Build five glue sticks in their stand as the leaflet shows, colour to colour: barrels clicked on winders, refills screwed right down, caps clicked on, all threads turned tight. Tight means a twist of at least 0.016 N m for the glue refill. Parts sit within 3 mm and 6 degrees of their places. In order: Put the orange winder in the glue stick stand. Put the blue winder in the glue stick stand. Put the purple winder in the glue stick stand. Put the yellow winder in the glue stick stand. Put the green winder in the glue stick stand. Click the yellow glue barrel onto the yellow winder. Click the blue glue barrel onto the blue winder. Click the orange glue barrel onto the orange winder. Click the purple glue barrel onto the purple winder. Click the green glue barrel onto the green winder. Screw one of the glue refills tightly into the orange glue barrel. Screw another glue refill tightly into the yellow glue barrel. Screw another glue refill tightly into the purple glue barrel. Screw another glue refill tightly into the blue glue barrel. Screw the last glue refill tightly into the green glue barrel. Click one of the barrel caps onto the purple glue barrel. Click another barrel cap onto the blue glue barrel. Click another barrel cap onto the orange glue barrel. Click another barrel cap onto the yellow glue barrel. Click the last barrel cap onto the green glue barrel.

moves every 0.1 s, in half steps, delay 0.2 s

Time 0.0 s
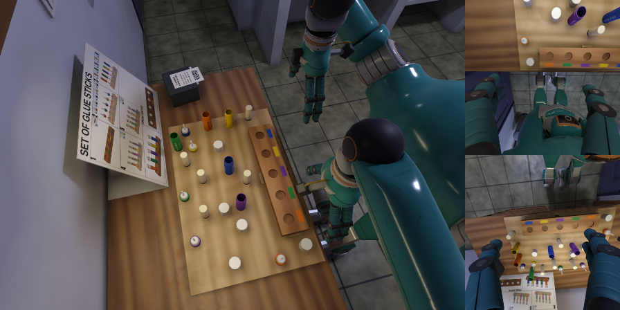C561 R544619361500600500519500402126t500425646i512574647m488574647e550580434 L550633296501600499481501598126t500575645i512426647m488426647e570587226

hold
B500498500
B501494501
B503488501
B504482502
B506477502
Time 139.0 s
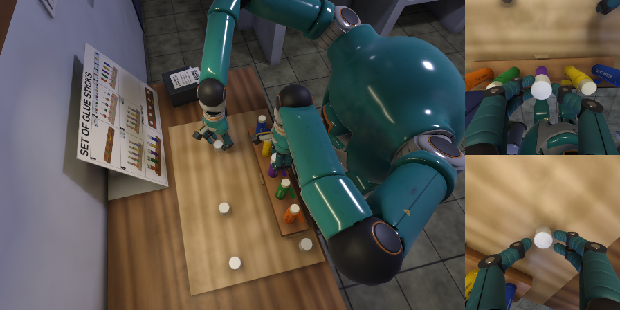C561 R488683365500600500424500565032t500475646i512524647m488524646e504598433 L533661339499600498485501599025t500522645i512480647m488480646e548595266

R500504502t500505500i500495500m500495500 Lt500506500i500492500m500493500
Rt500501500i500495500m500499500 Lm500494500
Rt500504498i500498499m500497499 Lt500504500
Rt500512495i500493497m500492497
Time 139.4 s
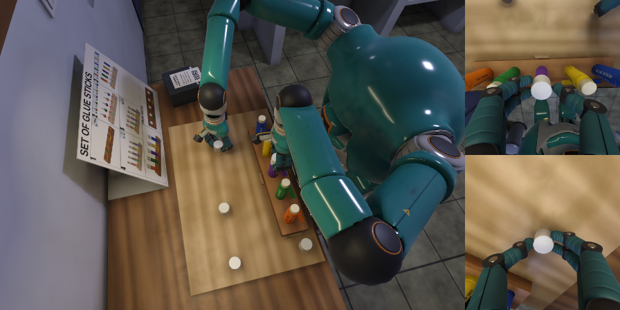C561 R488685365500600500424500565025t500478646i512521647m488521647e504598433 L533661339499600498485501599034t500526645i512475647m488475647e548595266

Rt500518493i500488496m500487496 Lt500501500
R502494500t500514495i500490497m500489497 L500494498500498500500
R506466500500496500500i500489497 L502470496500490500500
R514434503500490500500t500513495m500489496 L506446490500480500500e524466495
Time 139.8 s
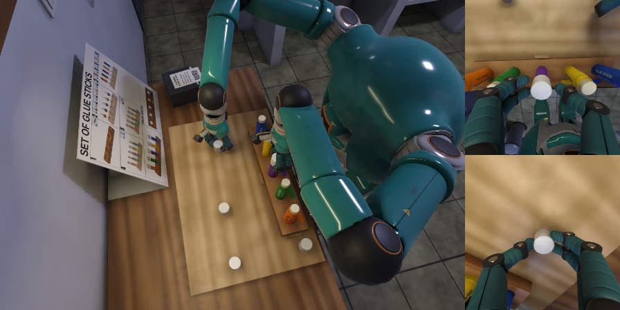C561 R488684365500600500424500565022t500481645i512520646m488520646e504598433 L533661339499600498485501599040t500529645i512471647m488472647e549595266

R534408511500484500500t500514495i500489496m500488496 L516442459500468500500e551466468
R559398518502480500500 L529454425502458500500e580484437
R583406523502478500500t500515495i500488496 L536478400502454500500e599502420
R599418526500476500500t500517493i500487495m500486495 L540502390502454500500
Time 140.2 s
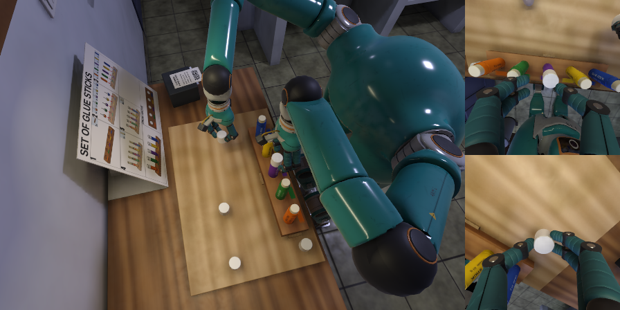C561 R493669366500600499419500558022t500480645i512520646m488520646e507591437 L536650333499600498467501594040t500529645i512471647m488472646e554589263

R605432530500476500500t500518493i500486495m500485495 L540512390500456498500
R601450530502478498500 L540514390500456498500
R577480523502482498500e519478515 L540514388500454498500
R549510512502488498500 L538520392500454500500
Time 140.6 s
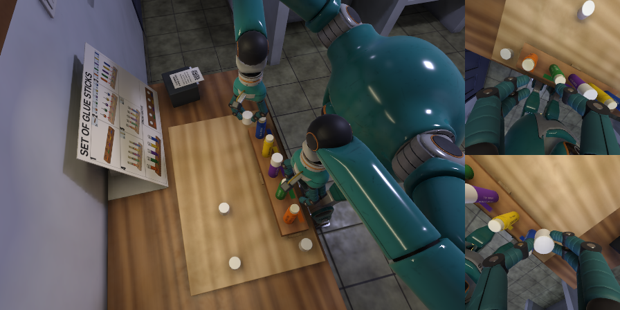C561 R515652372499600499410499543022t500481645i512519646m488520646e514581446 L544650309500600499437500577040t500529645i512471647m488472646e578593246

R522516505502494498500 L530548409500454500500
L523578433500456498500
L513594463500456498500
L504596488498456500500
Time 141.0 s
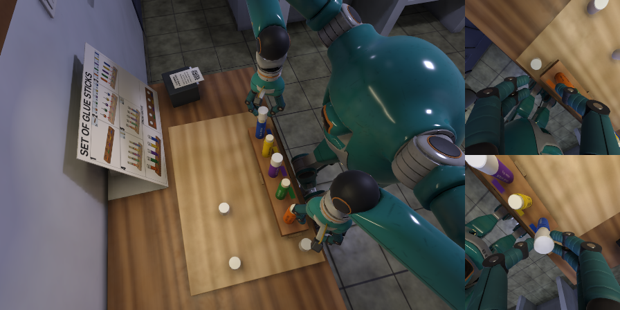C561 R524653374500600500407499536022t500481645i512519646m488520646e516578447 L551659287500600500414500551040t500529645i512471647m488472646e605600237

R500502500 L500568498498468500500
L500538500500482500500
L498524500500488500500
L500522500500490500500
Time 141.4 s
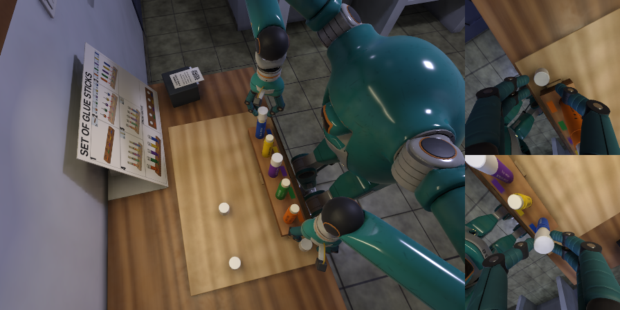C561 R524653374500600500407500536022t500481645i512519646m488520646e516578447 L552676284501600500403500524040t500529645i512471647m488472646e608604237

L500514500
hold
hold
hold
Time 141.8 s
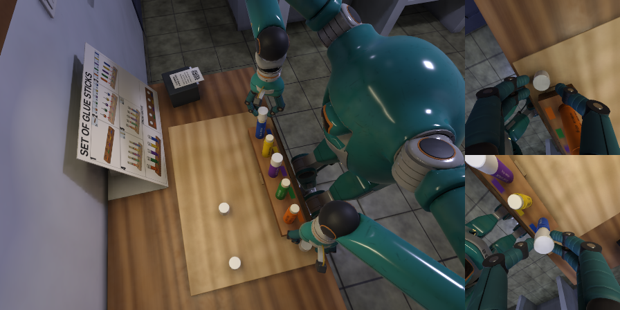C561 R524653374500600500407500536022t500481645i512519646m488520646e516578447 L552679284501600500402501520040t500529645i512471647m488472646e607604236

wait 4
R500500498500500502500
R500504496502500502500
R500514498
R500522500
R500526500
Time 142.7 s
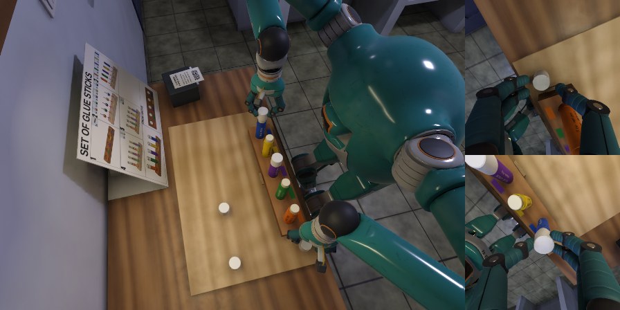C561 R524653374499600501407499536022t500481645i512519646m488520646e516578446 L552679284501600500402500520040t500529645i512471647m488472646e608604236

R500526500
R500528500
R500528500
R500518500
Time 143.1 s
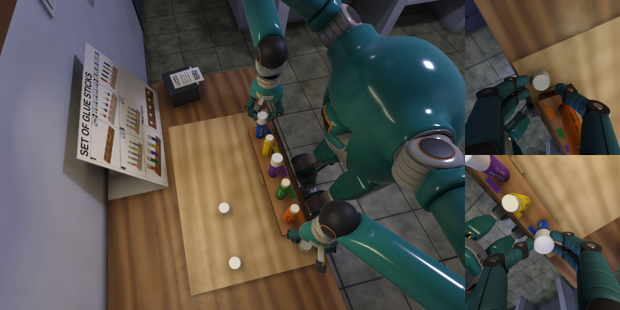C561 R524658374499600501407499536022t500481645i512519646m488520646e514580445 L552679284501600500402500520040t500529645i512471647m488472646e608604236

L500500500
R500506502
R500498502
hold
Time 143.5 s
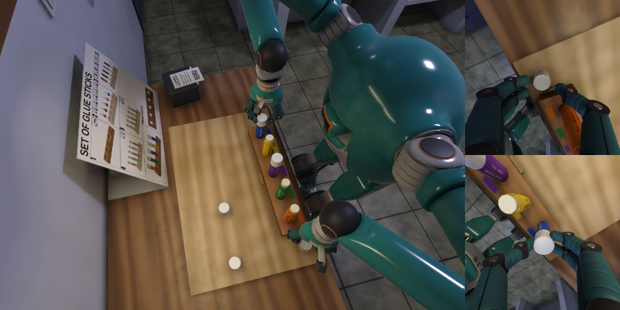C561 R524661373499600501407498536021t500481645i512519646m488520646e514581444 L552679284500600500402500520040t500529645i512471647m488472646e608604236

hold
R500500500t500514495i500489497m500489496 L500504498t500496500i500505500m500504500
Rt500505499i500496499m500496499 L498510498i500506500m500505500
R500500500t500499500i500501500m500501500 L498512500t500496500e496508496
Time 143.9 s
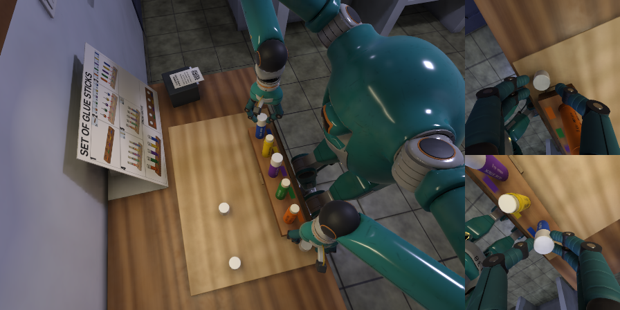C561 R524660374499600501407499536022t500481645i512519646m488520646e514581445 L552679284501600500402500520040t500529645i512471647m488472647e608604236

Rt500498500i500502500m500502500 L500512502t500496500i500506500m500505500e496510494
R500498500t500497500i500503500m500503500 L502512502t500496500i500506500m500505500e496510496
Rt500496500i500504500m500504500 L500514502t500496500i500506500m500505500e496510496
Rt500493500i500507500m500507500 L500520500t500496500i500506499m500505500
